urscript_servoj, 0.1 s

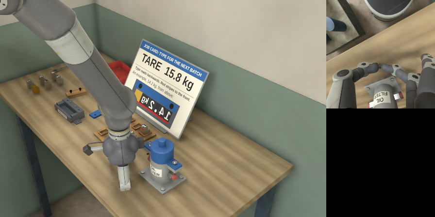R joints 62 58 24 106 -57 32 -69, 439 -339 27, 0 0 -100, 52 85 0, 6, tips 0 -16 158, 30 112 167, 0 12 160, -30 114 166. Torso joints 928. Base. Camera -11 -1001 818, 56 61 -56, 74 -68 0
servoj([1.0879, 1.0041, 0.4267, 1.8532, -0.9994, 0.5521, -1.2123])
rq_move(246)
set_thumb([0.000, -0.016, 0.158])
set_index([0.030, 0.112, 0.167])
set_middle([0.000, 0.012, 0.160])
set_ring([-0.030, 0.114, 0.166])
set_torso([0.928])
set_base([0.000, 0.000, 0.0000])

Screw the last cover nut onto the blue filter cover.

servoj([1.1176, 0.9481, 0.4775, 1.8717, -0.9842, 0.6134, -1.2333])
rq_move(255)
set_thumb([0.000, -0.009, 0.154])
set_index([0.030, 0.104, 0.172])
set_middle([0.000, 0.003, 0.155])
set_ring([-0.030, 0.106, 0.170])
set_base([0.000, 0.000, -0.0004])
